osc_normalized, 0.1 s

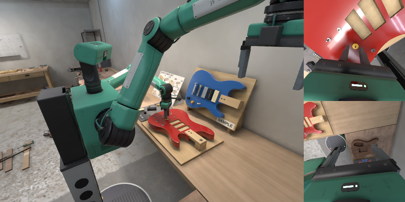R 387 -569 542, 0 0 -100, 0 -100 0, 110. L 506 41 103, 0 0 -100, -80 -60 0, 33. Base. Camera -19 -737 655, 42 81 -41, 87 -49 -6

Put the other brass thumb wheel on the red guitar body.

[0.000, 0.000, 0.000, 0.000, 0.000, 0.000, -1.00, 0.045, 0.087, 0.028, 0.001, 0.005, 0.194, 0.41, 0.000, 0.000, 0.000]
